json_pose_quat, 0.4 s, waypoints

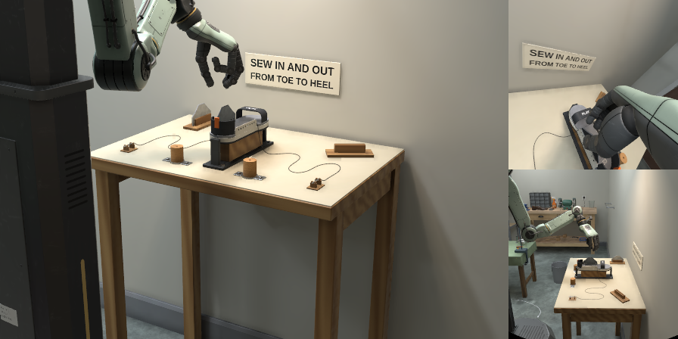R 585 102 991, 8 6 -99, 64 -77 0, 21, tips 19 36 148, 31 76 150, 8 77 150, -13 48 80. Base. Camera -889 -977 1380, 79 52 -33, 55 -83 1
{"arm": {"position": [0.585, 0.102, 0.991], "rotation": [0.016, -0.939, -0.340, -0.048], "gripper": 0.021, "thumb": [0.019, 0.036, 0.148], "index": [0.031, 0.076, 0.150], "middle": [0.008, 0.077, 0.150], "ring": [-0.013, 0.048, 0.080]}, "base": [0.000, 0.000, 0.000]}

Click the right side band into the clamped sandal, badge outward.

{"arm": {"position": [0.605, 0.133, 1.004], "rotation": [0.015, -0.841, -0.540, -0.037], "middle": [0.008, 0.076, 0.150]}}
